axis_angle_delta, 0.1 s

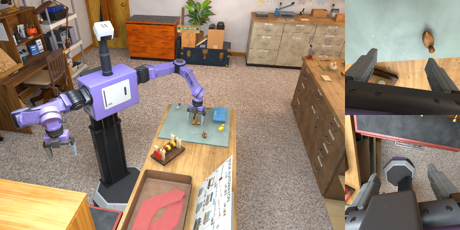R 418 -481 333, 0 0 -100, -57 -82 0, 94. L 467 369 125, 4 -13 -99, 95 30 0, 94. Base. Camera 1393 -713 1130, -60 57 -56, 69 72 -1

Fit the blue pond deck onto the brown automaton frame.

right position: 0.0 0.0 0.0
left position: -0.4 6.8 0.0; rotation: 0.42 0.14 0.90 5.1; gripper: 9.4
base: 0.0 0.0 0.0
